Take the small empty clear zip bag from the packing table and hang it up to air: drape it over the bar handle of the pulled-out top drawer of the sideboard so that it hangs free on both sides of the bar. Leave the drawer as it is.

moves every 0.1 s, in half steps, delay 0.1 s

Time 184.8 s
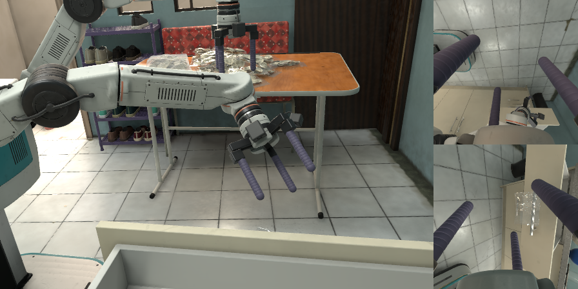C525 R529602411537562431560427467116e411550430 L506568523500600500600500507116e407510523

done
